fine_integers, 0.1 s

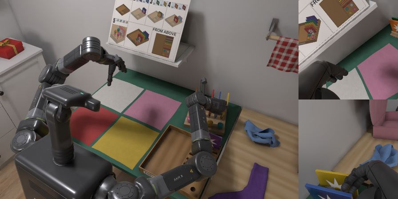R 784 -307 108, 69 15 -71, 21 -98 0, 22, tips 15 28 124, 24 65 126, 6 65 125, -10 41 66, -21 39 60. L 514 117 313, 0 0 -100, -100 0 0, 96, tips 15 12 123, 21 -106 124, 4 -106 125, -13 -107 122, -28 -104 102. Base. Camera -153 -475 956, 63 40 -67, 51 -86 -3
78445,-30709,10840,-28152,-3063,-11681,2151,1489,2844,12412,2400,6519,12550,577,6469,12498,-963,4068,6585,-2134,3914,5977,51362,11678,31309,22215,-22207,-35,9600,1508,1201,12308,2107,-10567,12423,399,-10620,12530,-1252,-10690,12154,-2813,-10438,10221,0,0,0

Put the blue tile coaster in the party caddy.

78617,-30726,10694,-28146,-3070,-11689,2205,1498,2817,12417,2397,6526,12549,674,6591,12505,-972,4069,6536,-2088,3904,5915,51360,11646,31301,22218,-22209,-44,9600,1508,1201,12308,2107,-10567,12423,399,-10620,12530,-1252,-10690,12154,-2813,-10438,10221,1,3,0
